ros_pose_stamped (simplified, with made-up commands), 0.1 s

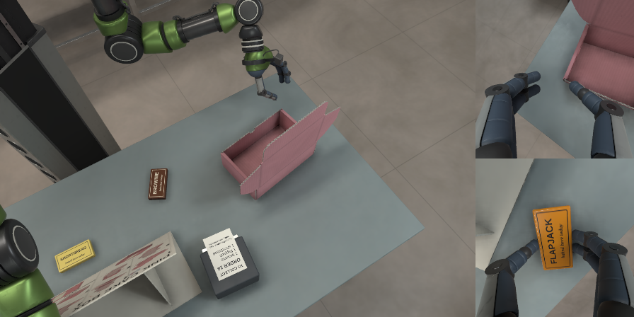R 455 -514 19, 0 13 -99, 100 10 1, 49, tips 0 -32 145, 12 33 147, -12 34 146. L 491 369 161, 53 12 -84, -8 -98 -19, 45, tips 0 32 146, 12 -30 147, -12 -30 147. Base. Camera 738 -295 1004, -26 41 -87, 89 46 -4
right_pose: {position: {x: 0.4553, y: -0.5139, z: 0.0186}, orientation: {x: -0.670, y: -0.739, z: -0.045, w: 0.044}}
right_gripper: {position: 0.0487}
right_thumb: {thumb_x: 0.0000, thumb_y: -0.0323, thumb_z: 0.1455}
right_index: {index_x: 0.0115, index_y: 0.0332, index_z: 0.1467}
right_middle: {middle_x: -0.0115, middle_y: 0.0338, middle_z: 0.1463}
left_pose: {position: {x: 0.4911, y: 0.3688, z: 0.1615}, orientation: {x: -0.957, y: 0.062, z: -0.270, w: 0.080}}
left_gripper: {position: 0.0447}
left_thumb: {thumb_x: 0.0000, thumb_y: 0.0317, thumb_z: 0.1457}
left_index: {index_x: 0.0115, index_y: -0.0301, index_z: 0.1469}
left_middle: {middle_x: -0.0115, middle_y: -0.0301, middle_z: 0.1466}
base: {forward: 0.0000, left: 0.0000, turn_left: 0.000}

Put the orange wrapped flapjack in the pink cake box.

right_pose: {position: {x: 0.4697, y: -0.5229, z: 0.0424}, orientation: {x: -0.671, y: -0.739, z: -0.044, w: 0.045}}
right_gripper: {position: 0.0336}
right_thumb: {thumb_x: 0.0000, thumb_y: -0.0286, thumb_z: 0.1446}
right_index: {index_x: 0.0115, index_y: 0.0297, index_z: 0.1460}
right_middle: {middle_x: -0.0115, middle_y: 0.0315, middle_z: 0.1463}
left_pose: {position: {x: 0.4911, y: 0.3687, z: 0.1616}, orientation: {x: -0.957, y: 0.062, z: -0.270, w: 0.080}}
left_gripper: {position: 0.0451}
left_thumb: {thumb_x: 0.0000, thumb_y: 0.0312, thumb_z: 0.1458}
left_index: {index_x: 0.0115, index_y: -0.0297, index_z: 0.1470}
left_middle: {middle_x: -0.0115, middle_y: -0.0300, middle_z: 0.1470}
